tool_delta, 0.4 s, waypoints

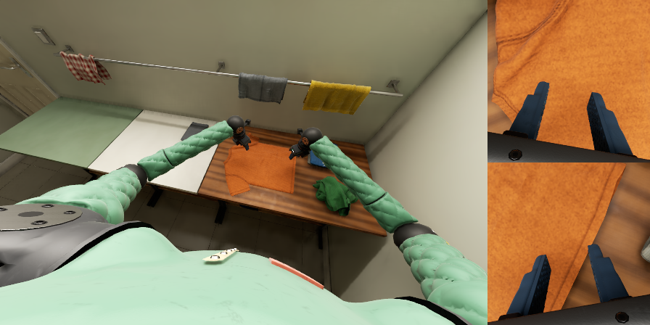R 291 734 577, -9 97 23, 92 -1 38, 41. L 2 726 649, 21 96 20, 65 2 -76, 41. Base. Camera 825, 0 81 59, 100 0 0

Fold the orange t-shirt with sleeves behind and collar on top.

R466478490507494474500 L457542484491493526498 B500500500
